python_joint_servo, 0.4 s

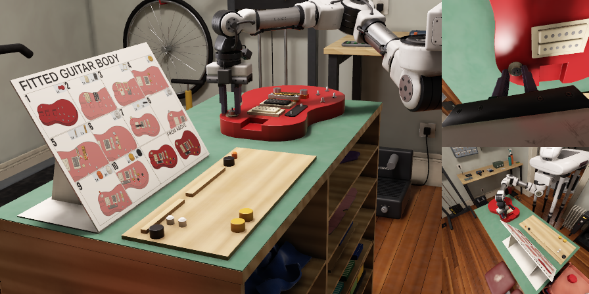R joints 53 110 -86 102 -70 89 133, 731 6 941, 0 0 -100, -99 -11 0, 27. Torso joints 552. Base. Camera 70 1304 1335, 45 -83 -32, -89 -46 -5
arm.servo_j([0.919, 1.917, -1.509, 1.776, -1.216, 1.558, 2.328])
arm.gripper.move(0.027)
torso.move(0.552)
base.move(0.000, 0.000, 0.000)

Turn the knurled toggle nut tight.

arm.servo_j([0.909, 1.839, -1.447, 1.774, -1.278, 1.635, 1.478])
